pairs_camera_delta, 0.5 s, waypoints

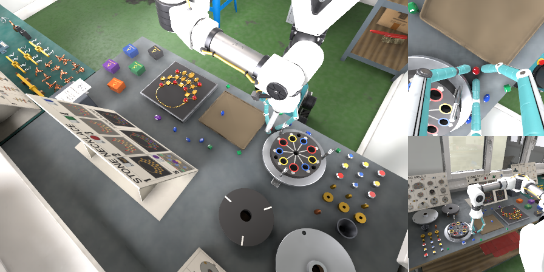R 236 -31 736, 6 46 89, 58 -74 34, 24, tips 0 -18 199, 15 9 200, -16 9 200. Base. Camera 668, -7 -46 -88

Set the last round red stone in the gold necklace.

position x=+0 y=+1 z=+3 rotation rx=-0.1 ry=+0.0 rz=+0.0 grip=-10 thumb thumb_x=+0 thumb_y=+5 thumb_z=+0 index index_x=-4 index_y=-3 index_z=+0 middle middle_x=+4 middle_y=-3 middle_z=+0 | base forward=+0 left=+1 turn_left=+0.0
